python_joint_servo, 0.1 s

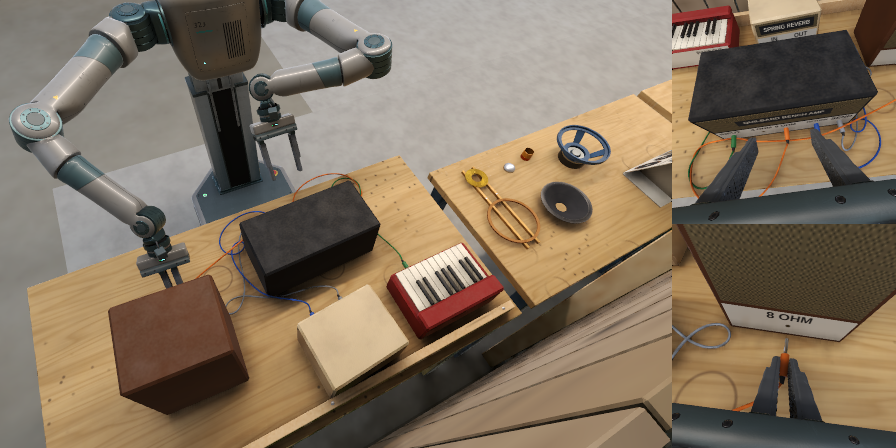R joints 88 48 -117 86 -127 38 66, 784 -392 56, 58 -3 -81, -5 -100 0, 13. L joints 95 20 -100 126 -125 92 110, 577 31 217, 57 2 -82, 4 -100 0, 80. Torso joints 805. Base. Camera 1328 -248 1168, -45 30 -84, 45 89 8
right.servo_j([1.530, 0.839, -2.047, 1.495, -2.215, 0.671, 1.147])
right.gripper.move(0.013)
left.servo_j([1.654, 0.351, -1.754, 2.200, -2.180, 1.600, 1.924])
left.gripper.move(0.080)
torso.move(0.805)
base.move(0.000, 0.000, 0.000)

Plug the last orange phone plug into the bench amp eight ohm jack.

right.servo_j([1.534, 0.817, -2.051, 1.458, -2.176, 0.667, 1.113])
right.gripper.move(0.000)
